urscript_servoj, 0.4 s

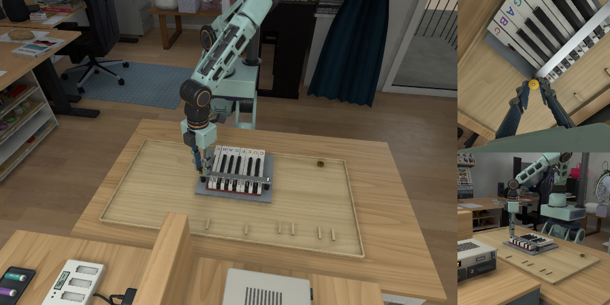R joints -45 49 -56 109 53 52 173, 499 23 88, 0 0 -100, 52 85 0, 25. Torso joints 320. Base. Camera 1160 208 779, -73 -10 -68, -15 99 0
servoj([-0.7779, 0.8607, -0.9771, 1.8980, 0.9212, 0.9131, 3.0266])
rq_move(210)
set_torso([0.320])
set_base([0.000, 0.000, 0.0000])

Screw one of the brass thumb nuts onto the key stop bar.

servoj([-0.7305, 0.8067, -0.8948, 1.8972, 0.8374, 0.8646, 2.6606])
rq_move(182)
set_base([0.000, 0.000, -0.0001])
